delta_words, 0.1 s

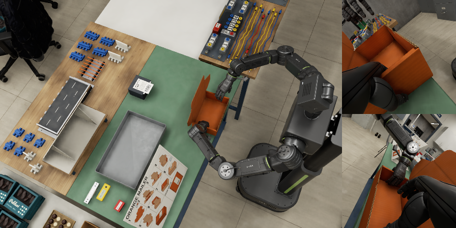R 187 1713 897, -5 99 -15, -69 -15 -71, 68, tips 13 -2 105, 18 79 106, 3 79 105, -10 82 102, -23 85 87. L 67 1839 724, 7 100 -6, -40 -3 -92, 4, tips 14 -30 104, 18 -47 104, 4 -48 103, -10 -48 101, -23 -47 91. Base. Camera 1853, -7 91 42, 100 8 0

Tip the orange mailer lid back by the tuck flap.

R left 2 up 22 near 1 tipnear 2 cw 16 tipleft 6 close 2t500502500i500500499m500500500r500497500l499500500 L left 21 down 6 away 34 tipaway 0 close 4t501478490i499511496m500503499r500501499l500499500 B500500500
